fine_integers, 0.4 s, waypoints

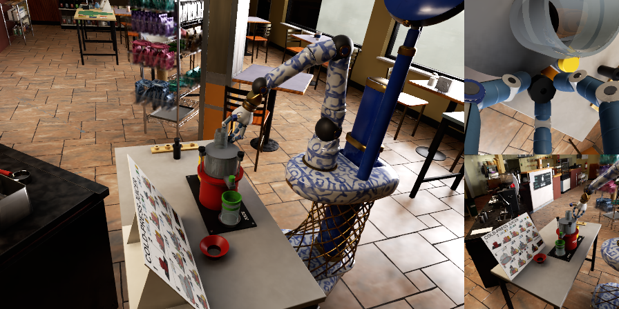R 468 -108 272, 39 -13 -91, 14 -97 20, 24, tips 0 -21 145, 17 12 146, -16 11 147. Base. Camera 925 1011 878, -34 -80 -50, -94 34 9
46830,-10821,27181,29009,2714,5711,2431,0,-2054,14537,1715,1215,14564,-1569,1055,14665,0,0,0

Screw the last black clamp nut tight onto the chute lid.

46918,-10751,27172,28957,2764,5736,3122,0,-2494,14522,2062,1340,14563,-1774,1127,14587,-12,3,-3
